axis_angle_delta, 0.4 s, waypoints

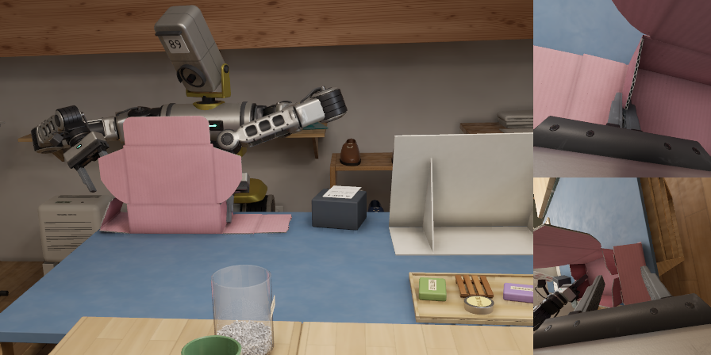R 455 -202 125, 38 54 -75, 4 -82 -57, 64. L 454 131 20, 46 1 -89, 3 -100 0, 2. Base. Camera 2056 504 537, -96 -16 -24, -15 99 -4

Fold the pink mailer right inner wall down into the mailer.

right position: 0.8 -1.2 -6.1; rotation: 0.99 0.11 0.01 19.9
left position: 0.0 0.4 -0.4; rotation: -1.00 0.03 0.00 5.6; gripper: 0.0
base: 0.0 0.0 0.0
